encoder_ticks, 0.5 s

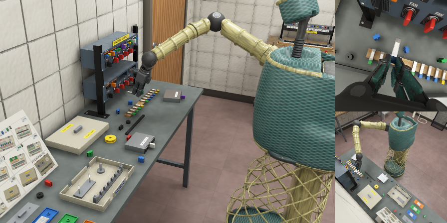R joints 113 23 56 90 -86 -58 65, 885 -44 1006, 33 0 -94, 0 -100 1, 12. Torso joints 670. Base. Camera 83 1638 1851, 30 -83 -46, -93 -36 4
3339,2308,2687,3072,1072,1387,2782,12,670,0,0,2048

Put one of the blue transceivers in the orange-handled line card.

3318,2213,2733,2932,1128,1342,2724,0,671,0,0,2048
